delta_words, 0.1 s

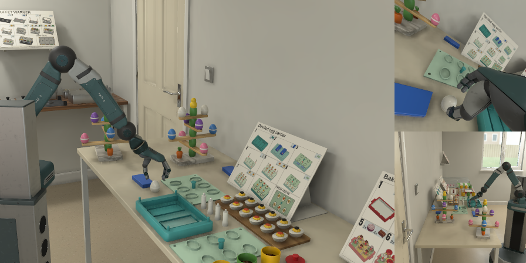R -155 676 1706, -1 100 9, 99 0 12, 50, tips 15 14 124, 21 79 126, 4 80 125. Base. Camera 745, 1 27 96, 100 -3 0

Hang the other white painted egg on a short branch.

R left 1 down 19 tipaway 0 close 1t500500500i500500500m500500500 B500500500
